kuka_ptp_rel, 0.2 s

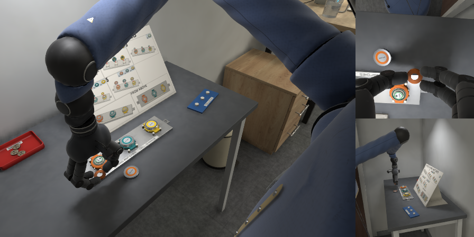R joints 114 10 -106 119 -68 15 109, 559 115 937, 0 0 -100, 0 100 0, 21, tips 0 -24 159, 15 19 160, -15 21 160. Torso joints 608. Base. Camera 109 281 1511, 51 -56 -65, -74 -68 0

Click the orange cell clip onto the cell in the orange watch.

PTP_REL {A1 0.06, A2 1.61, A3 -1.02, A4 -1.92, A5 -0.28, A6 0.52, A7 -3.67}
GRIP(6.7)
